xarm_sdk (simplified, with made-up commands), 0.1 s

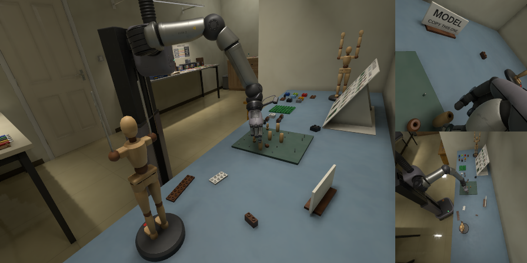R 515 -218 785, 10 -1 -100, -13 -99 -1, 14, tips 13 20 104, 13 58 106, 5 36 62, -9 34 55. Base. Camera 432 -922 1143, -22 89 -40, 98 19 -12
arm.set_servo_cartesian([514.7, -217.5, 784.6, -179.6, -5.7, -7.5])
arm.set_gripper_position(150)
arm.move_thumb(12.6, 20.4, 104.5)
arm.move_index(13.1, 58.0, 105.6)
arm.move_middle(5.5, 36.4, 62.2)
arm.move_ring(-8.6, 34.0, 55.3)
base.move(0.0, 0.0, 0.0)

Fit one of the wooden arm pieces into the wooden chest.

arm.set_servo_cartesian([516.0, -218.9, 772.7, -179.6, -5.7, -7.6])
arm.set_gripper_position(151)
arm.move_thumb(12.7, 20.9, 104.9)
arm.move_index(13.0, 58.0, 105.6)
arm.move_middle(5.4, 36.5, 62.4)
base.move(0.1, 0.0, 0.0)
